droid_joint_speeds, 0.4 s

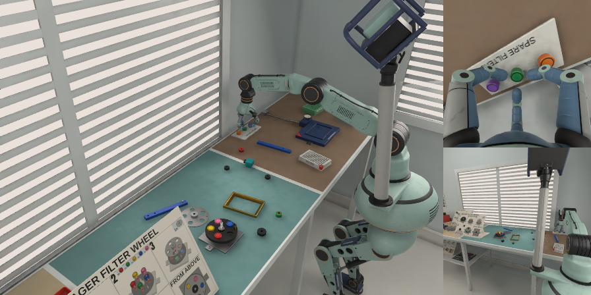R joints -8 55 38 -1 75 -29, 665 99 27, 3 1 -100, 79 61 3, 36, tips 0 -26 132, 23 13 133, -23 13 133. Torso joints 206. Base. Camera -448 1506 1017, 57 -63 -53, -74 -68 1

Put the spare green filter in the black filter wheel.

[0.00, 0.02, 0.03, 0.00, -0.05, 0.00, 0.75, 0.000, 0.000, 0.000, 0.000, 0.000, 0.000, 0.000, 0.000, 0.000, 0.000, 0.000, 0.000, 0.000]
